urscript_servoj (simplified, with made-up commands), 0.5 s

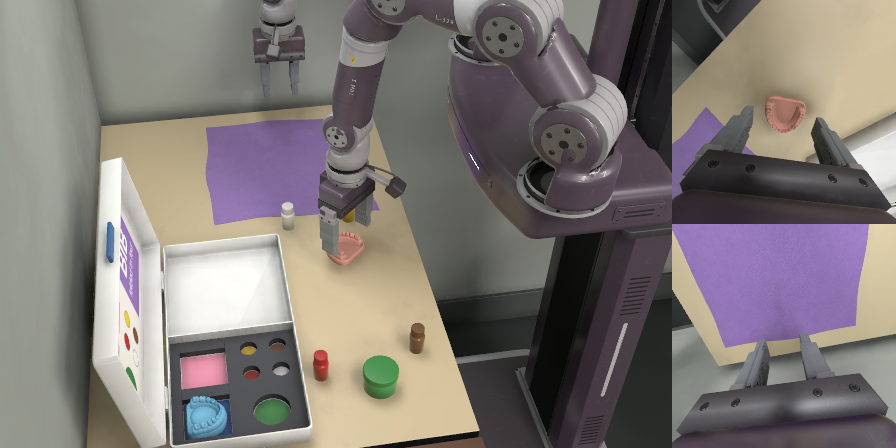R joints 32 42 17 99 0 21 59, 397 -399 111, 1 0 -100, 100 -2 1, 44. L joints -39 40 35 95 1 10 -8, 327 -31 50, -1 0 -100, 73 68 0, 82. Torso joints 760. Base. Camera 530 1082 1088, -12 -73 -67, -99 16 0
right: servoj([0.5579, 0.7312, 0.2985, 1.7274, 0.0010, 0.3749, 1.0343])
right: rq_move(137)
left: servoj([-0.6868, 0.6948, 0.6046, 1.6662, 0.0153, 0.1800, -0.1470])
left: rq_move(33)
set_torso([0.760])
set_base([0.000, 0.000, 0.0000])

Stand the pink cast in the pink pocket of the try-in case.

left: servoj([-0.6826, 0.7710, 0.6232, 1.6148, 0.0175, 0.1347, -0.1547])
